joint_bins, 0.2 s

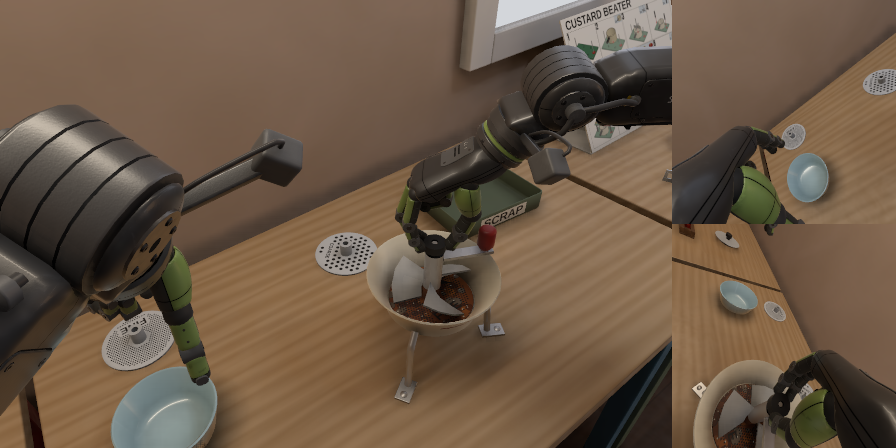R joints 121 52 -108 109 -78 53 -168, 478 -145 196, 2 1 -100, 71 70 2, 20, tips 16 30 123, 24 66 125, 5 65 125, -10 42 56, -22 42 51. L joints 107 46 -72 111 78 -98 62, 470 174 281, 0 0 -100, -100 0 0, 96, tips 15 12 123, 23 -106 124, 6 -106 125, -10 -40 66, -21 -39 60. Torso joints 283. Base. Camera 161 183 590, 67 -39 -62, -55 -83 -7

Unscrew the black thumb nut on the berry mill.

128 128 128 129 126 128 131 17 127 116 133 129 135 130 128 133 130 128 128 128 128 128 128 128 128 128 128 128 128 128 255 128 128 128 128 128 128 128 128 128 128 128 128 128 128 128 128 128 128 128
